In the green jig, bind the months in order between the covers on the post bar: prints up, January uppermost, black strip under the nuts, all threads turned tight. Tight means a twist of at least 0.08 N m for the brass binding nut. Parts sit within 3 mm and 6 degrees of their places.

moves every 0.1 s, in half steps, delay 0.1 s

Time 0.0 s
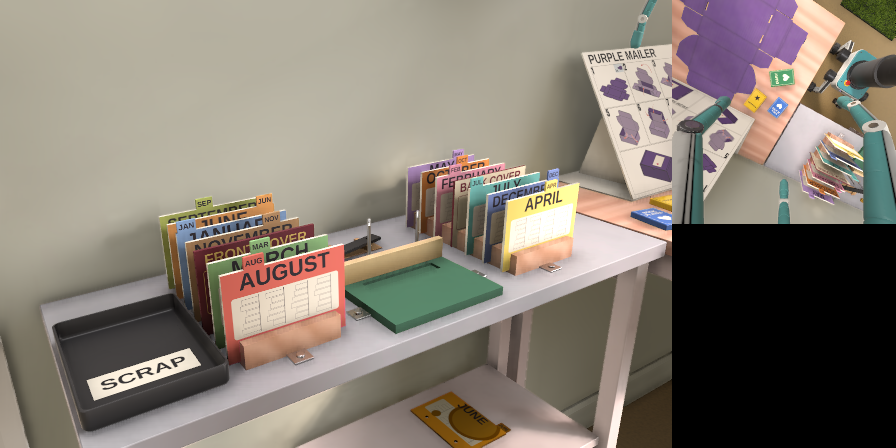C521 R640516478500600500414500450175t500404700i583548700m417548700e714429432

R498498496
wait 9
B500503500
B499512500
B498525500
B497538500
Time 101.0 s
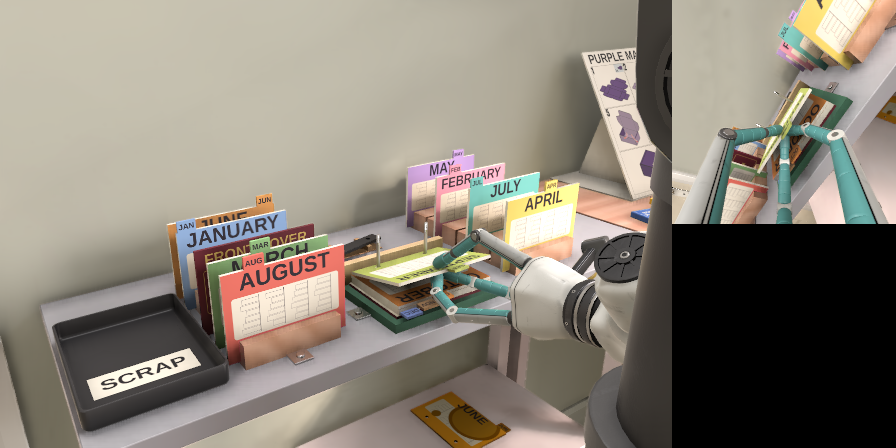C521 R532578415450519584510598484000t500492699i505503698m496503699e614513293

Rt500499500i501501500m499500500
R498500501t500499500i501501500m498501500
Rt500498500i502501500m498501500
Rt500496500i504502500m494503500
Rt500496500i505502501m494503500
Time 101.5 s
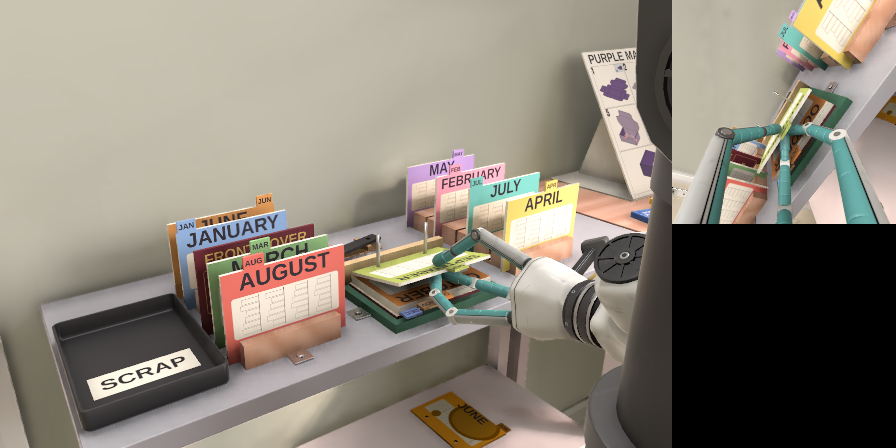C521 R532578415450519584510598484007t500488699i507505698m494505699e614513293

Rm495502500
Ri503501501
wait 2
R499498498
R503498492
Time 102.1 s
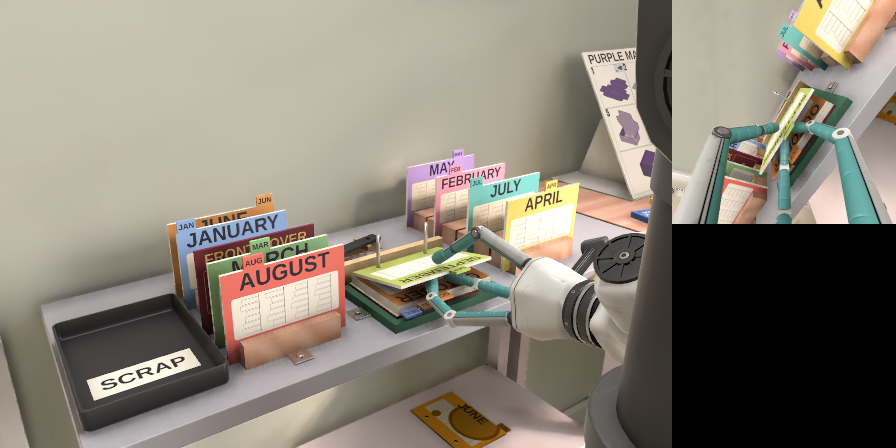C521 R532578415450519584510598484017t500485699i512508699m488508699e614513293

R507498486
R516498471
R522498462
R525490454502498499500
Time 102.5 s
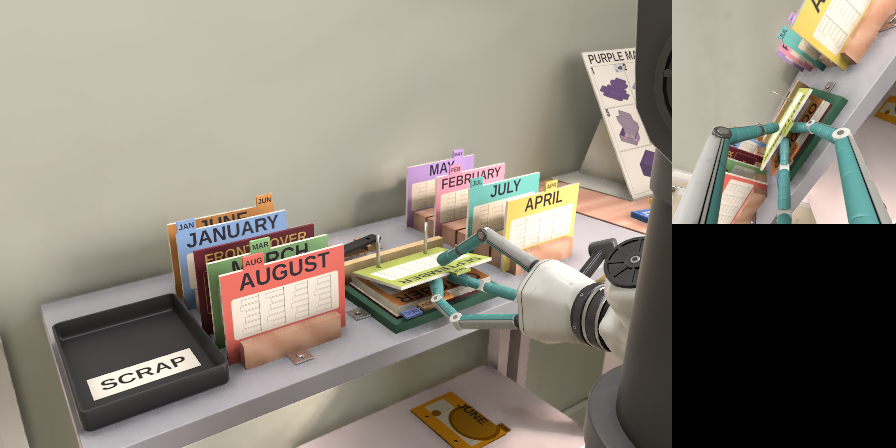C521 R534578413450519584510598484017t500485699i513508699m488508699e616512292

R522480455504494498500
R512472459506486493500
R502468464508476488500
R491470469511466484500
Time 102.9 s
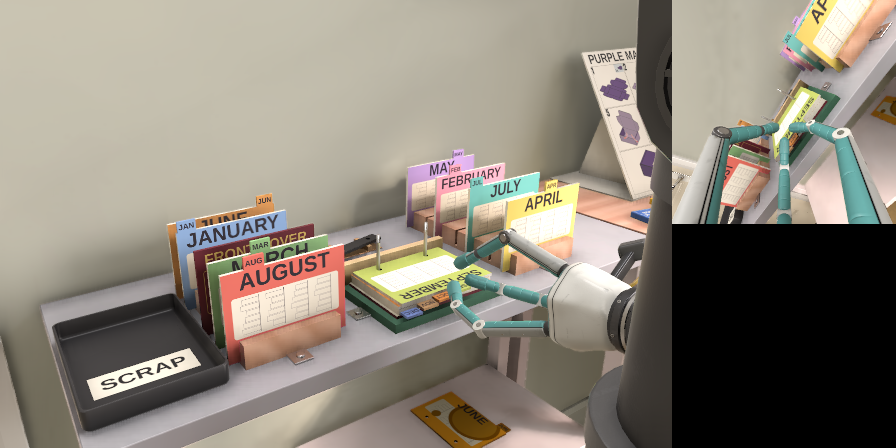C521 R537575405446519582513598486017t500485699i513508699m488508699e624508290

R484472474512460482500
R479474479513458481500
R477474482515456480500t500498500i502501500m498501500
R475474483516456477500
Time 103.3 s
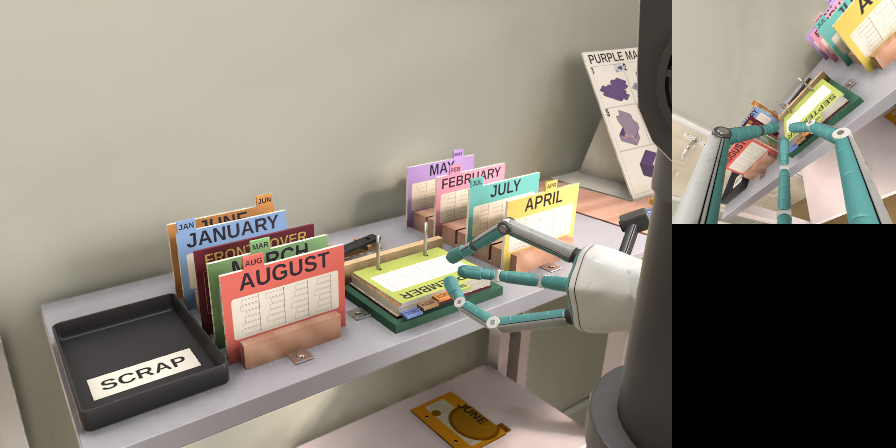C521 R534571400431520570525597497017t500485699i513508700m488508699e636504297

R474474485517456479500
R472474486517456479500
R469474490517458479500
R467472491519458478500
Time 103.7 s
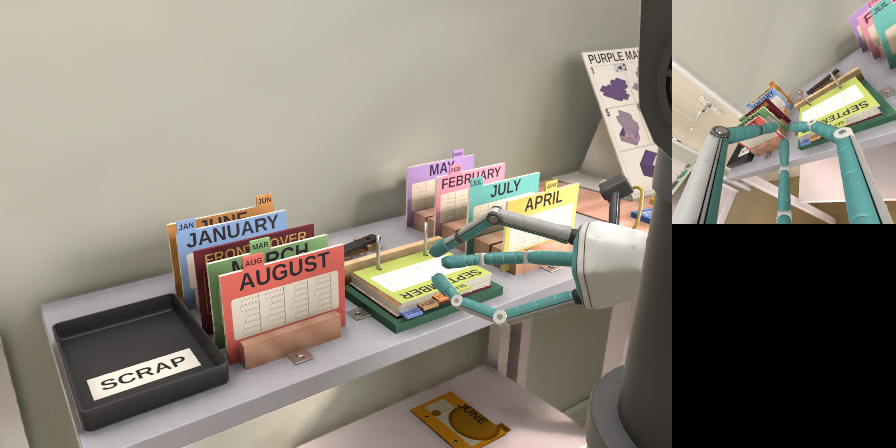C521 R528567396418524553536592514021t500483699i514509700m486509699e647500309

R466472493519458478500
R464472494519458478500
R463472497519458478500
R462472497519458478500
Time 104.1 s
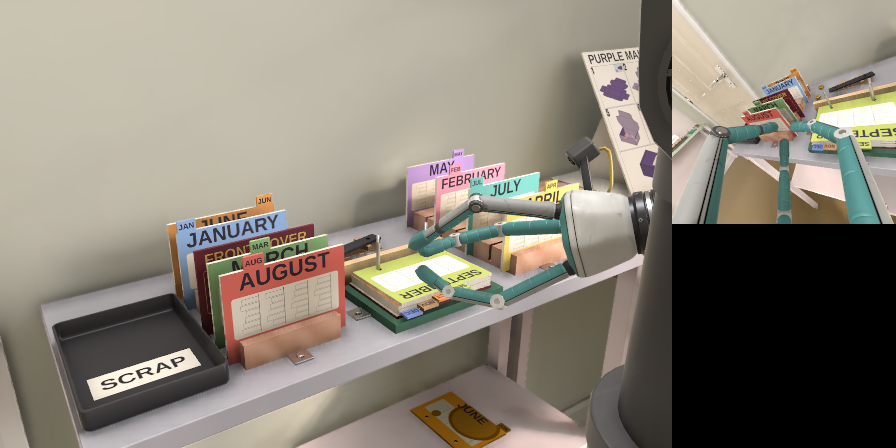C521 R523563394411530535541585533021t500483699i515509700m486509699e653497323

R461470500521458478500
R461472500521458478500
R459472501521460478500
R460472503521460478500e497466631
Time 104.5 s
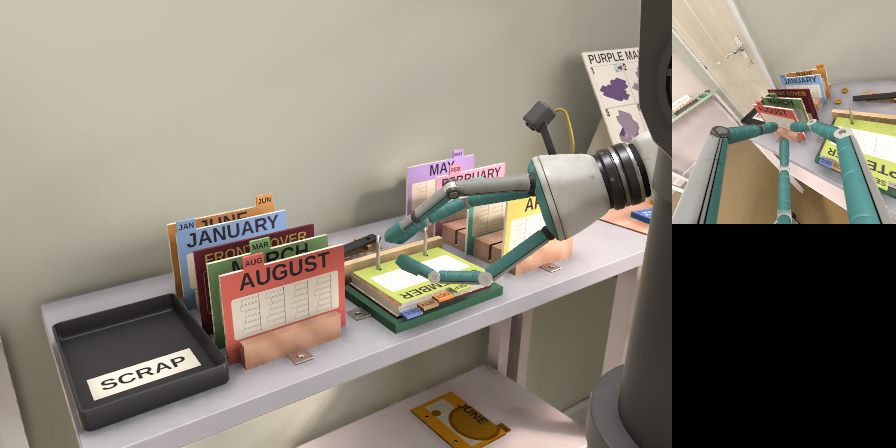C521 R516559393409538517541574553021t500483699i515509700m486509699e656494341

R458472504521460478500
R459474505522460475500
R459476505522460475500
R460476503522460475500
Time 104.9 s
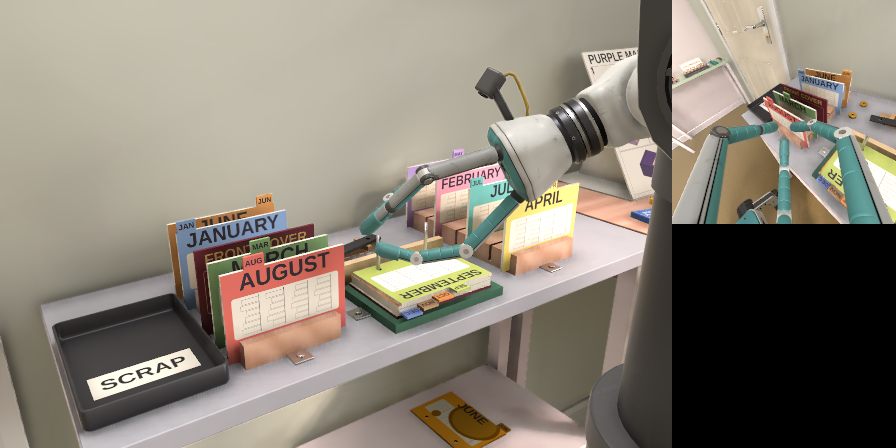C521 R509556393413549502537561570021t500483699i515509700m486509699e654490361

R460476503522462475500
R458476504522462475500
R458478504523462474500
R458480504523460474500
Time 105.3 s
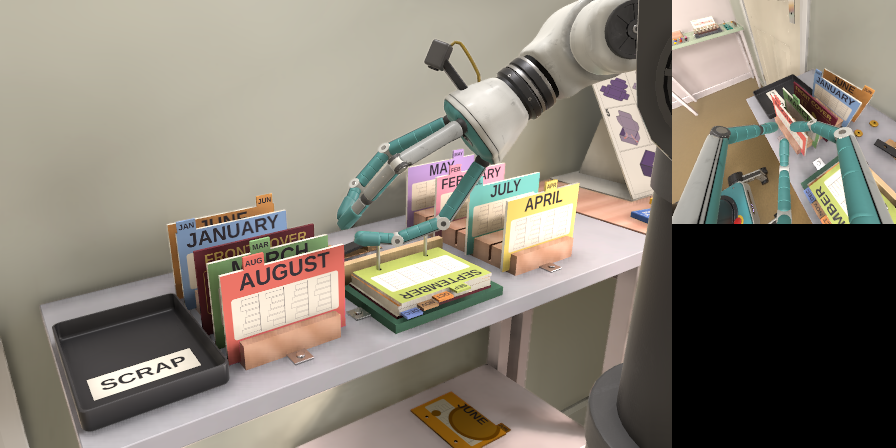C521 R503553394422562491528547584021t500483699i515509700m486509699e647488377

R460482503523462474500
R460484505522462475500
R462486504522462475500
R461488502523462472500
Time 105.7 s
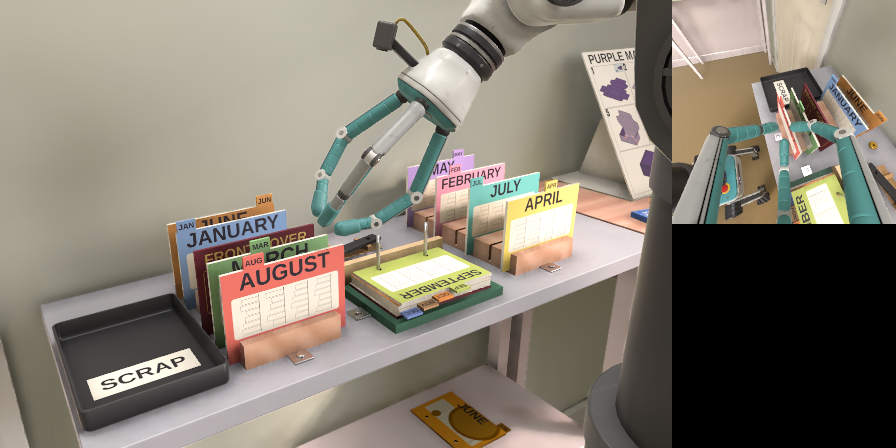C521 R498551394435574484514532594021t500483699i515509700m486509699e636489389

R463490501523464472500
R465492500523464472500
R467494499523464472500
R467496499523464472500
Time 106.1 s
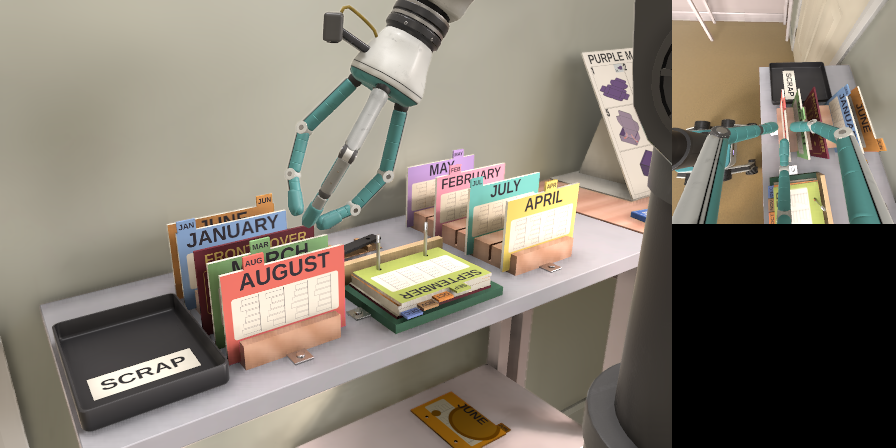C521 R493551395451585482497519598021t500483699i515509700m486509699e621490398

R468498497522464470500
R470500496522464470500
R473502494522464470500
R475506494522464470500e404482530
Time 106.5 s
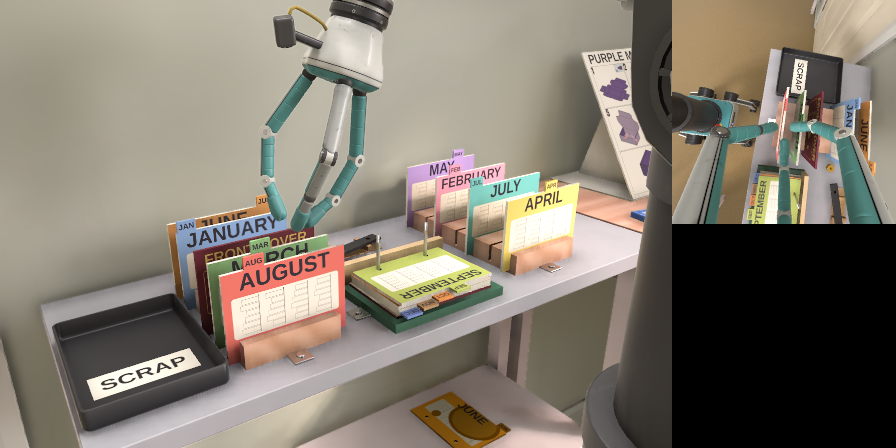C521 R489552395470594485478508597021t500483699i515509700m486509699e604490405

R476508491522466470500
R478510490522466470500
R480512489520466471500
R484510489518470477500
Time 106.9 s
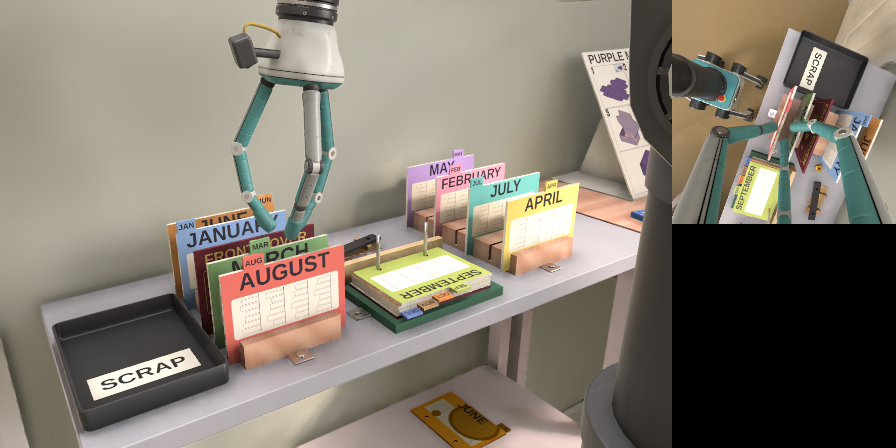C521 R486554395489599493460502592021t500483699i515509700m486509699e587487410

R487508490515476480500
hold
hold
hold
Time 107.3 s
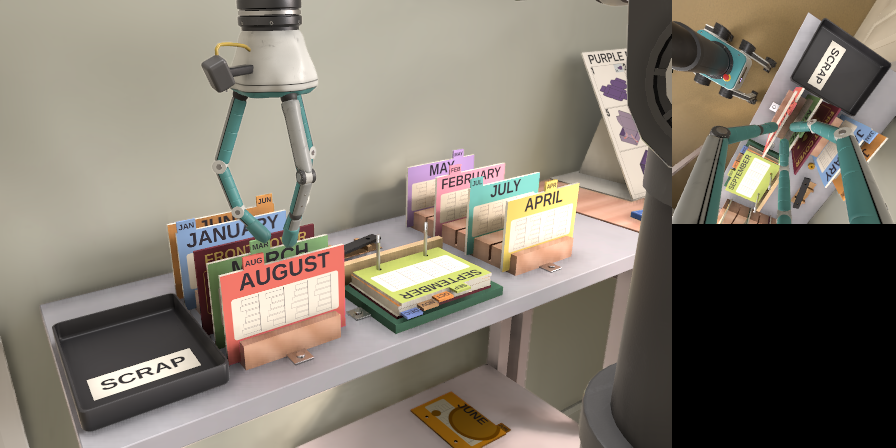C521 R485555394500600499448500586021t500483699i515509700m486509699e575486410

hold
hold
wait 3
R500500496
hold
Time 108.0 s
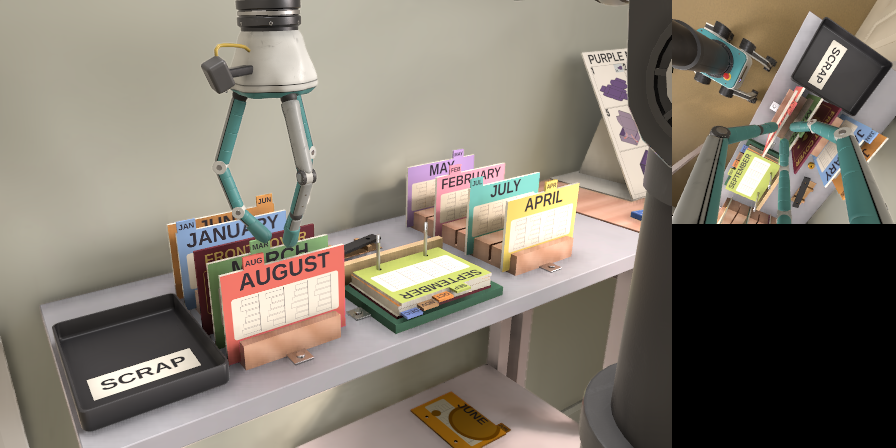C521 R485555394500600500448500586021t500483699i515509700m486509699e575486410

hold
hold
R498508496
R498520496
R498534496
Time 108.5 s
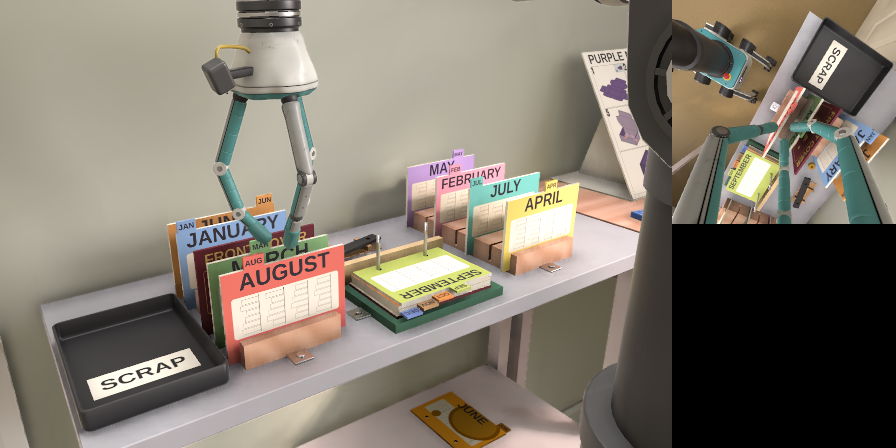C521 R485556394500600500448500586021t500483699i515509700m486509699e575486410

R498540496t500503500i498498500m501499500
R498540496t500505500i496497500m503498500
R500534496t500505500i496497500
R501520497t500505500i495498500m503498500
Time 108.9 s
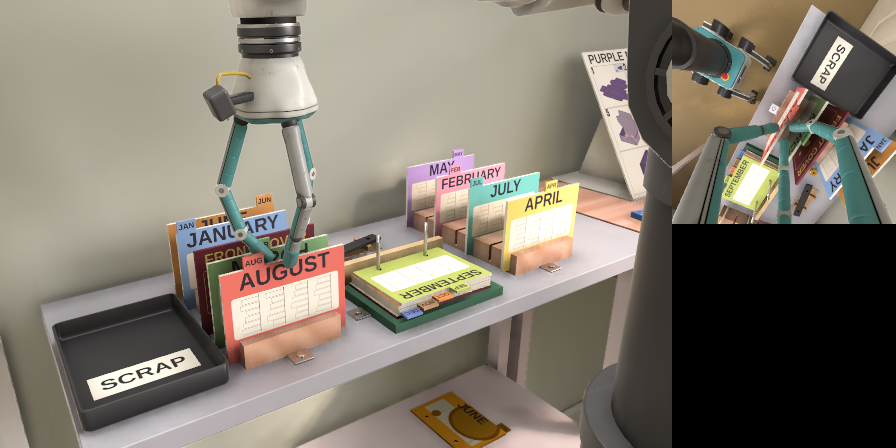C521 R485562394500600500448500586017t500486699i513507700m487508699e575489408

Rt500505500i495498500m503498500
Rt500505500i496498500m503498500
Rt500501500i500499500m503498501
Rm504497500
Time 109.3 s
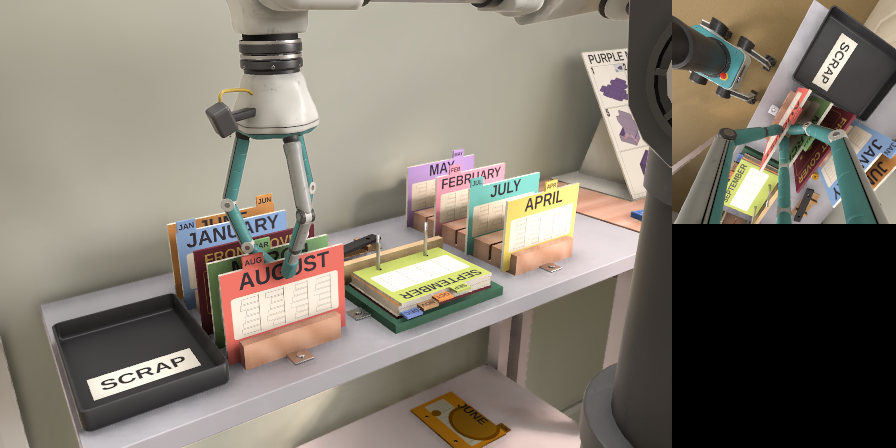C521 R485565394500600500448500586007t500491700i508506700m491506699e575490408

Rt500499500m504497500
R498486496m505496500
R498462496m505496500
R498428496t500509497i491495496m508495496e496472521
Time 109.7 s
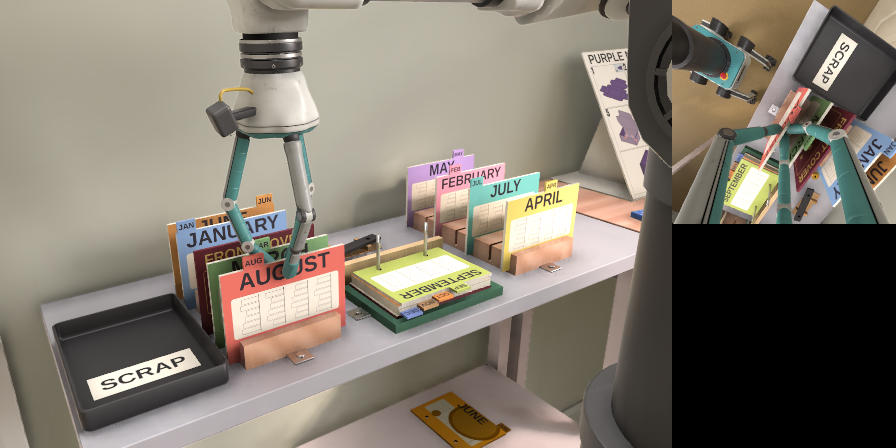C521 R485564394500600500448500586006t500489700i508505700m494504701e576489408

R499396498t500517493i482490492m515490491
R499374498t500522491i476486488m521486487
R500366500t500520492m522486488e491446533
R501374502497506503500e499430542
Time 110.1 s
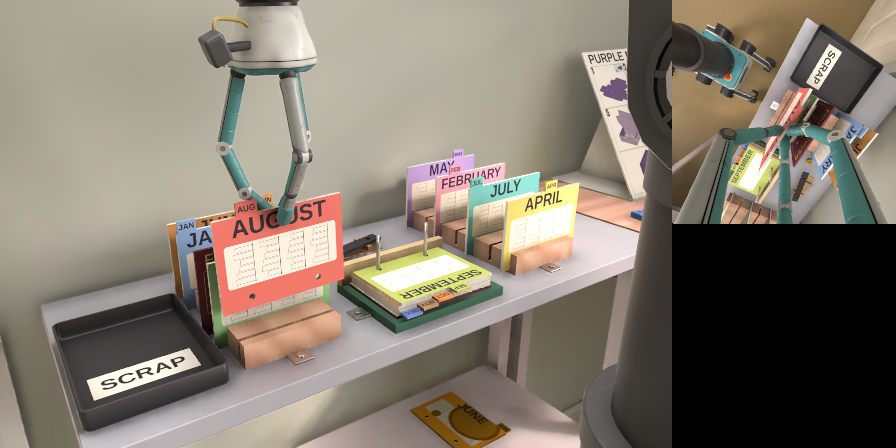C521 R485547394499600500448500586000t500492699i504504698m496504699e575484412

R500392509493512508500e518432540
R503416516487522515500e540454530
R504440523480528520500
R505456526478534525500
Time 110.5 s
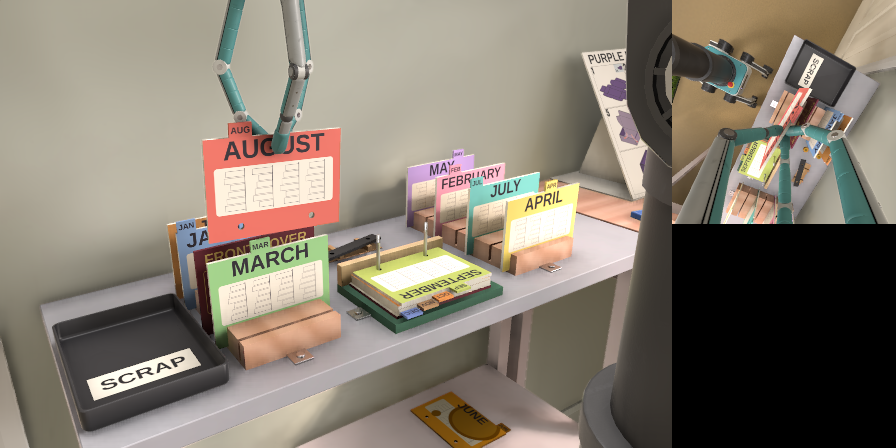C521 R485530396494600496455501589000t500492699i504504698m497504699e576474418

R509466529479536527500
R510472528479536527500
R515476528479536527500e592522481
R517480528480536529500e596524475
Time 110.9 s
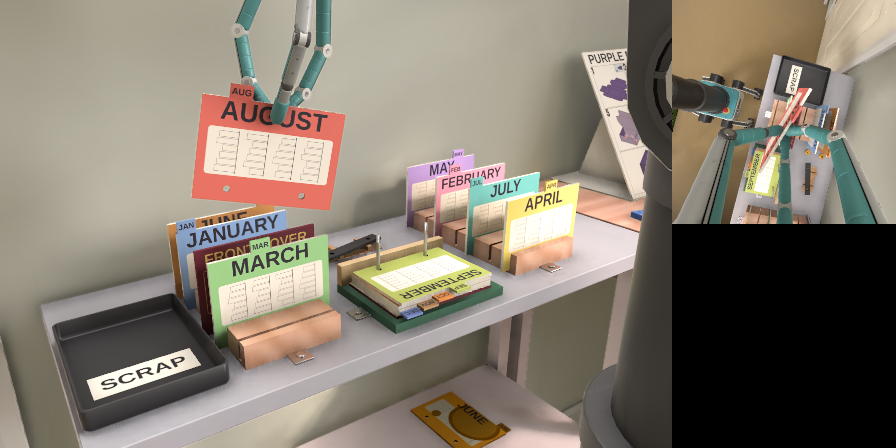C521 R485524400477596487474507596000t500492699i504504698m497504699e589475418

R519482527480538529500
R520486526480538529500
R522488525480538529500
R525492526482538528500
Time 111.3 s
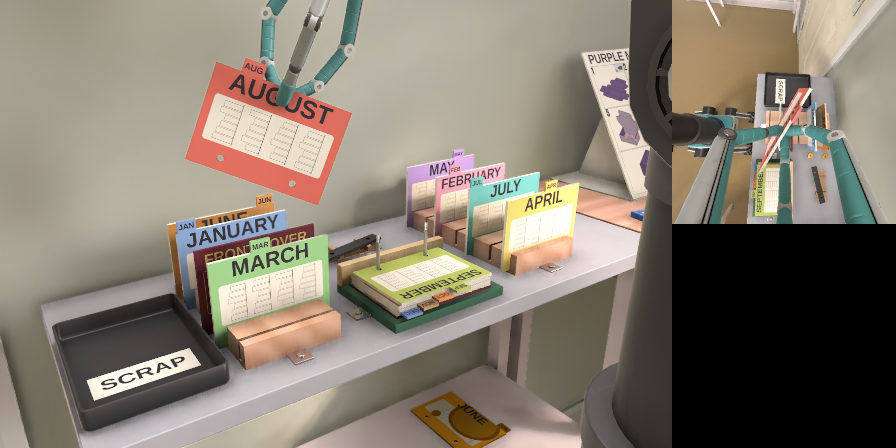C521 R487521405458589483493516598000t500492699i504504698m497504699e605478413

R527494525482536528500
R528498523482536528500
R528500523480536529500
R530504522480538529500
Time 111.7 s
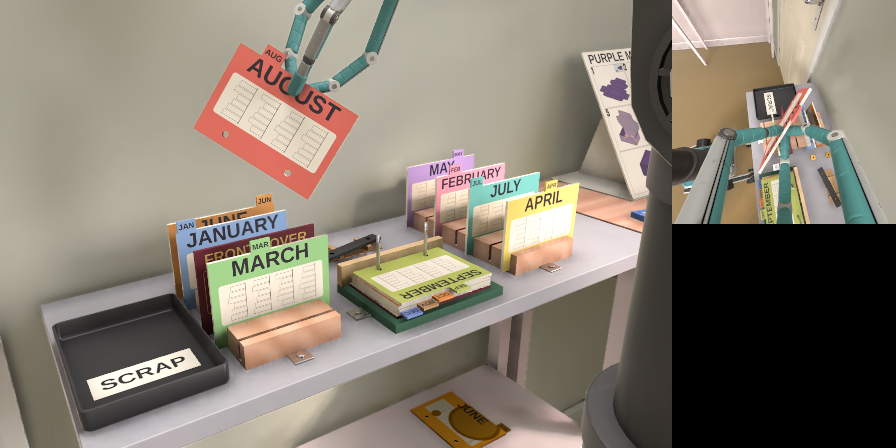C521 R491520410438577485513529595000t500492699i504504698m497504699e624480404

R531506521480538529500
R532508518483538530500
R534510518483538530500
R536514517483536530500
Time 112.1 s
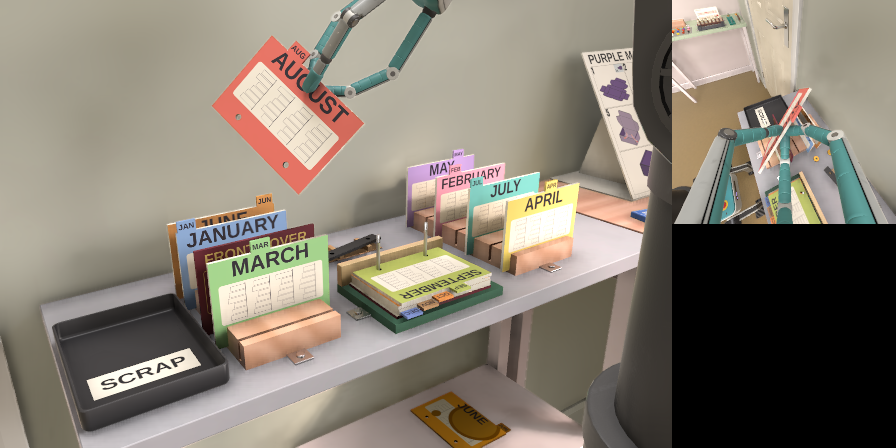C521 R495520414425566491526541588000t500492699i504504698m497504699e635480397

R535516515480536529500
R537518514480536529500
R536520512482538528500
R535524510482538528500
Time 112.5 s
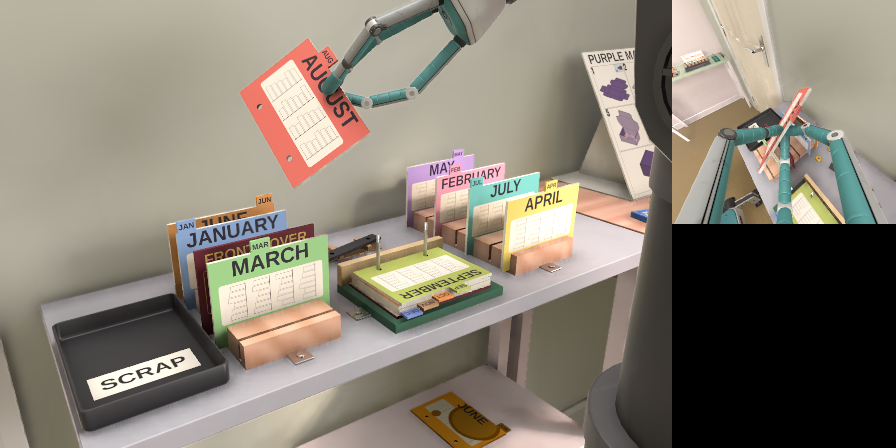C521 R501522418414552502535555576000t500492699i504504698m497504699e647479387

R535526509483538530500
R536528508483538530500
R538530507482538528500
R540532506482538528500
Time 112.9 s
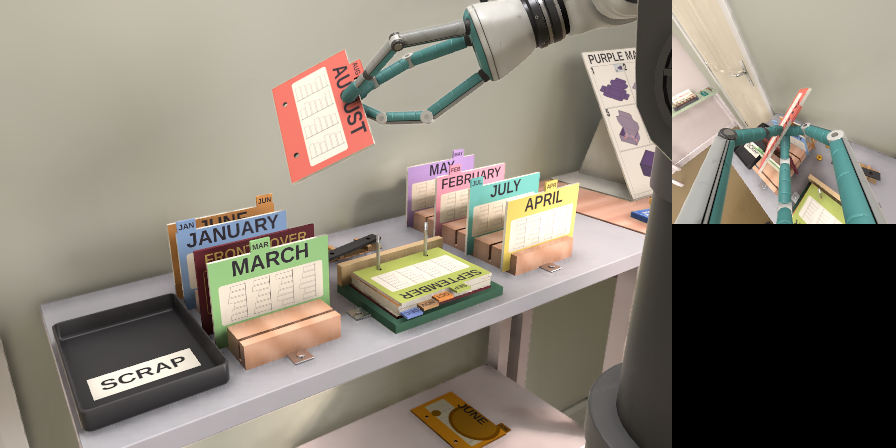C521 R506526421409538516539569561000t500492699i504504698m497504699e653485371

R539536504482538528500
R538540503482538528500
R539542500482538528500
R539544498482540528500
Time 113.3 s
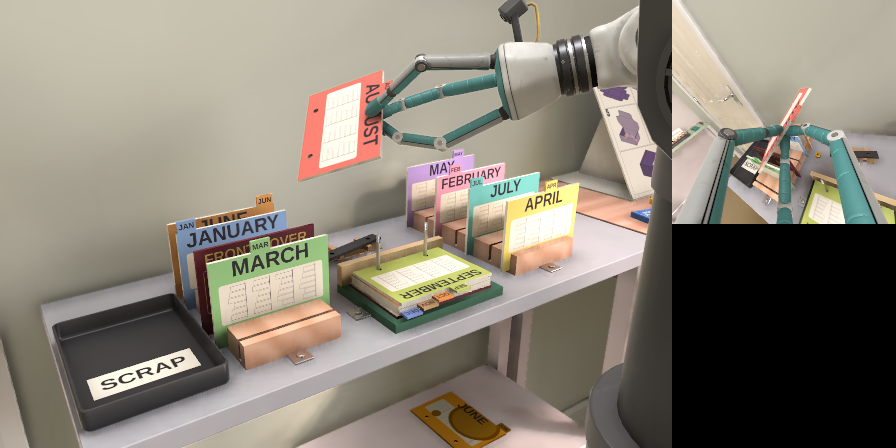C521 R513531423409525533538581544000t500492699i504504698m497504699e653496350

R537546494480540529500
R535548491480540529500
R534550489482538528500
R535554484481538526500
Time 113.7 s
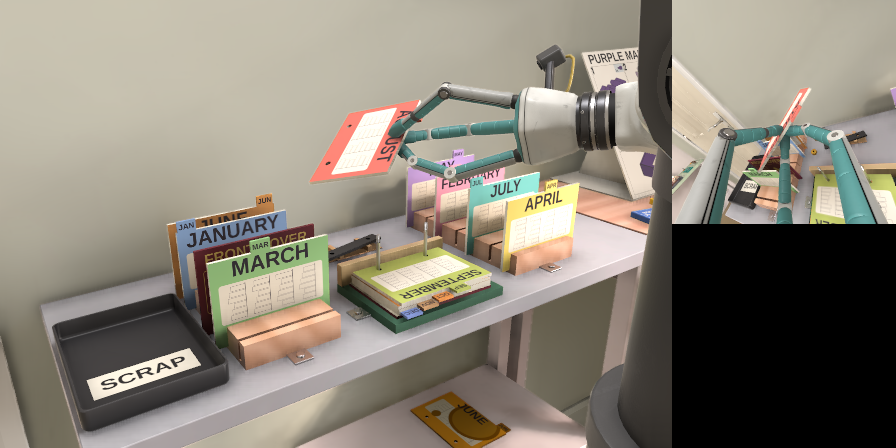C521 R520539424415515550532591526000t500492699i504504698m497504699e646504328

R533556481481540526500
R529560476481540526500
R527564473480540524500
R525568467482540523500
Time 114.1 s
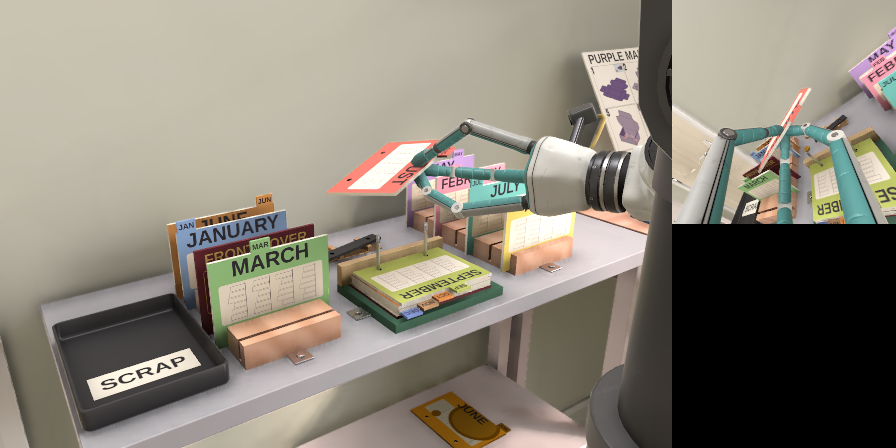C521 R527548422426509567521597510000t500492699i504504698m497504699e636508310

R524570461482540523500
R519566459483538521500
R513558461486532517500
R507542471490522511500
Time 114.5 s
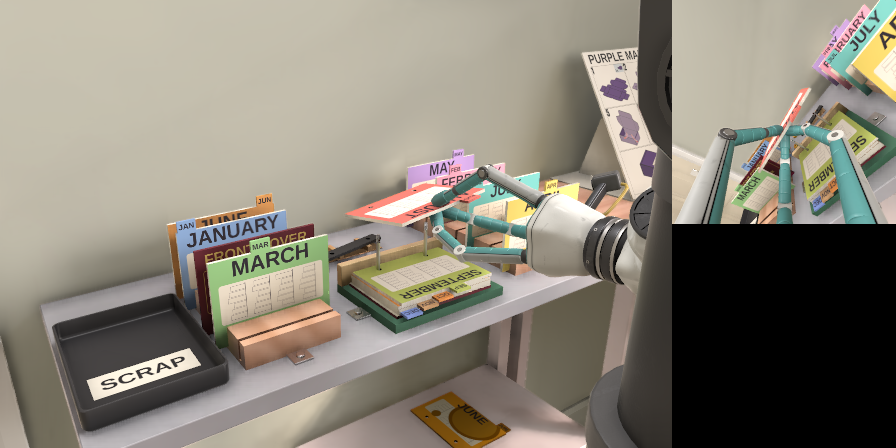C521 R532560416442508581509600497000t500492699i504504698m497504699e625510296

R503524483494512505500
hold
hold
hold
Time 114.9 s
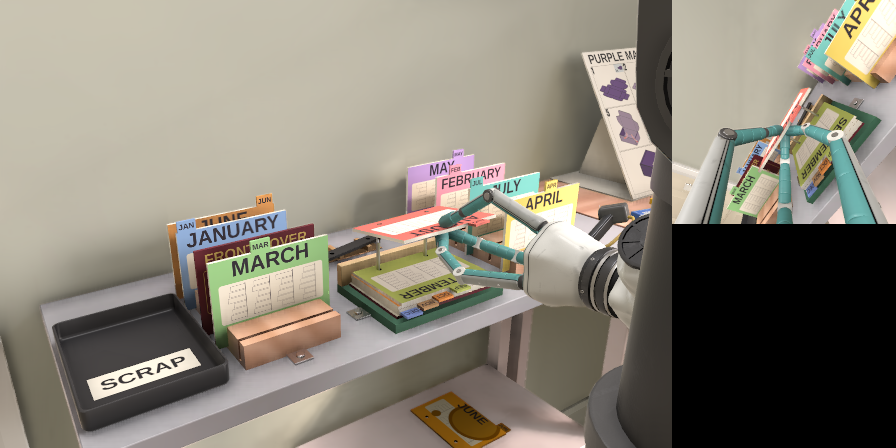C521 R533564414448509585504600492000t500492699i504504698m497504699e619510291

hold
hold
hold
R497498503
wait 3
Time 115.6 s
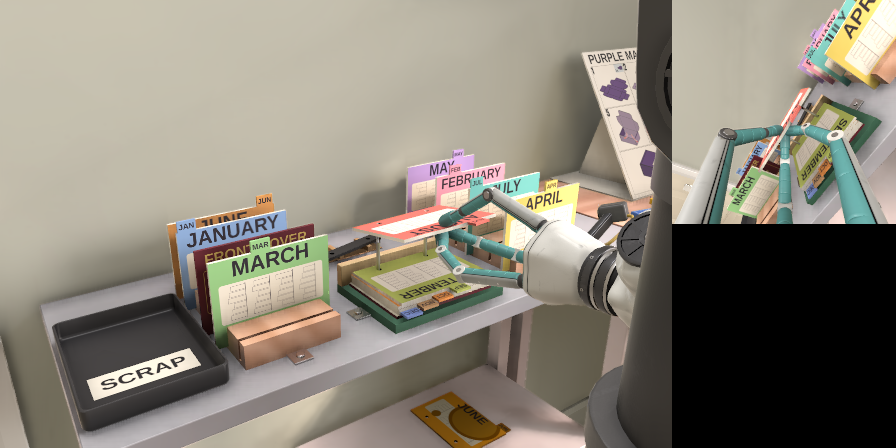C521 R533564414448509585505600492000t500492699i504504698m497504699e619510291

hold
R496506500503502503500
R493512499506504504500
R493518499509504505500e500514530
R495522498509504505500
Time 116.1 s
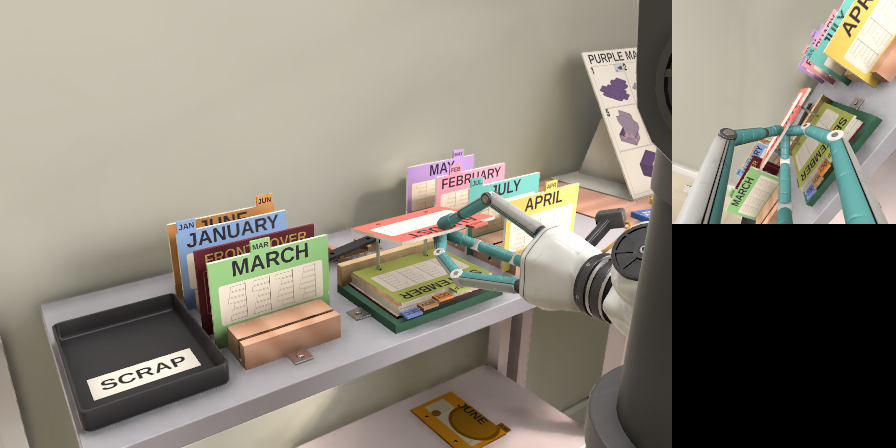C521 R533565415449506586503600494000t500492699i504504698m497504699e619511292

R495522498506504504500
R497524497
R497528499497502497500
R497534499488500492500
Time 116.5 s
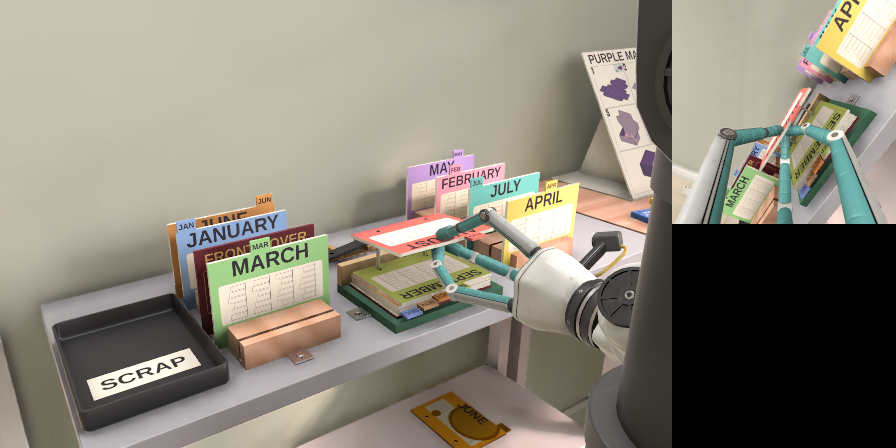C521 R532569414450503587501600498000t500492699i504504698m497504699e618513296

R498538501482500488500
R497538499481500487500
R497526499485500491500
hold
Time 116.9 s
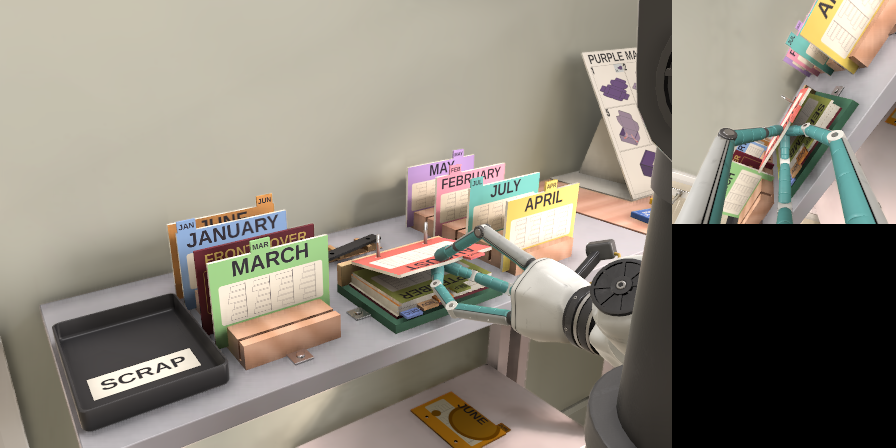C521 R532576414451513586507599488000t500492699i504504698m497504699e614513293

hold
hold
hold
Rt500510497i489493496m511493495
Rt500499500i500500501m500500501
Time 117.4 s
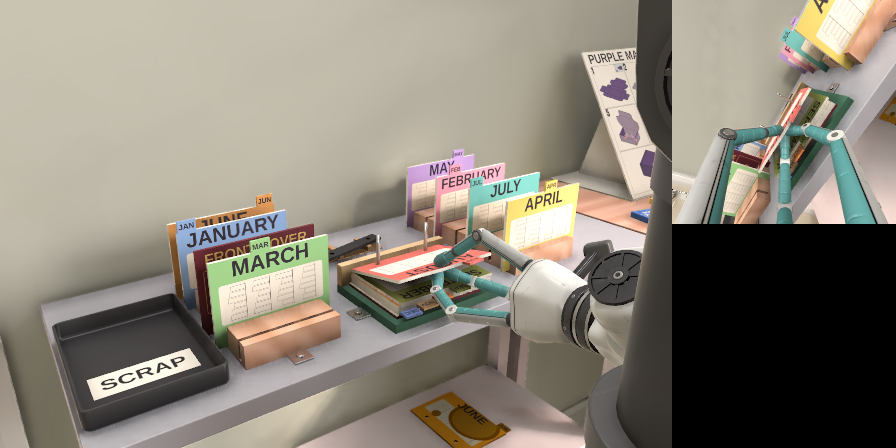C521 R532577414451516586508599486000t500492699i504504698m497504699e612513291

Ri501500500m499500500
Rt500499499i501500499m499500499
R498500501t500499499i501501499m499501499
Rt500498500i502501500m498501500
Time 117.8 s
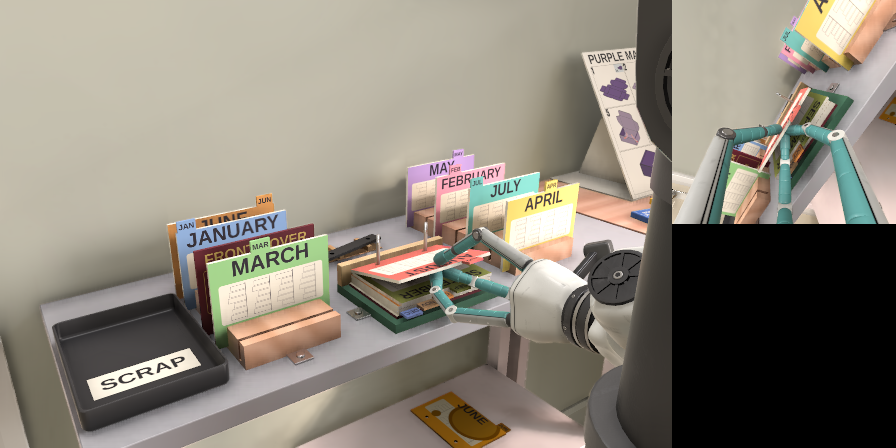C521 R532577414451516586508599486004t500490699i506505699m495505699e612513291

Rt500495500i505502500m493503500
Rt500496501i505502501
Rm495501500
Ri502500501
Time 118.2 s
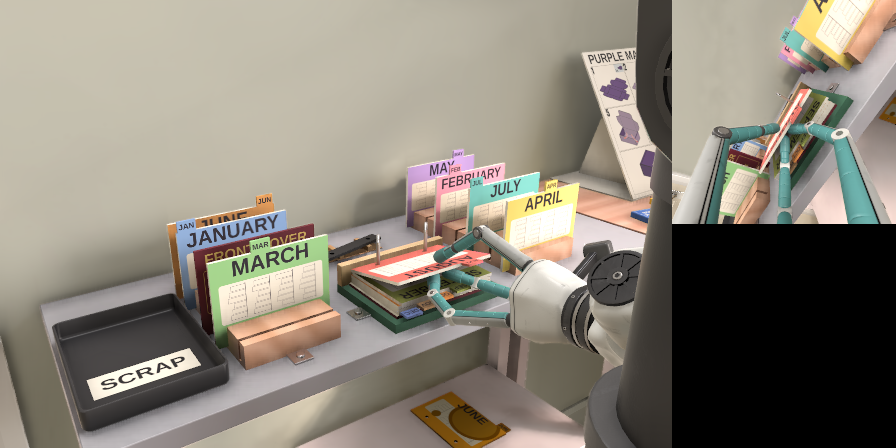C521 R532577414451516586508599486014t500485699i511507699m489508699e612513292

hold
hold
R500498496
R504498489
R511498480
